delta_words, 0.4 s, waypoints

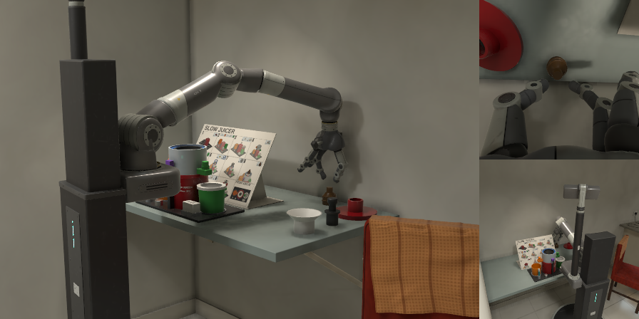R 330 467 2289, 3 99 12, -68 -6 73, 37, tips 0 -32 176, 30 117 163, 0 29 178, -30 123 159. Base. Camera 1317, 0 17 98, 100 1 0

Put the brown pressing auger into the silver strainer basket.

R right 1 down 22 tipaway 0 open 1t500500500i500503497m500500500r500502498 B501500500
